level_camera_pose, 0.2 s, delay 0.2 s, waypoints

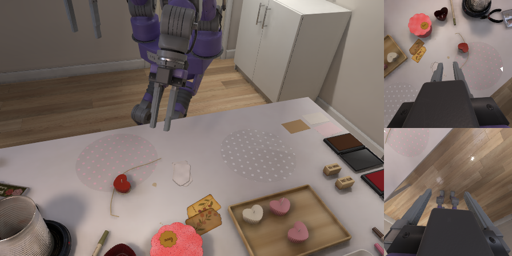R -304 311 816, 0 100 0, -90 0 44, 80. L -58 418 515, -15 87 -48, -96 0 29, 24. Camera 583, 3 64 77, 100 -5 0
R424578454500600500410500544080 L486605379485587452404500529024

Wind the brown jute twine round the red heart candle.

done
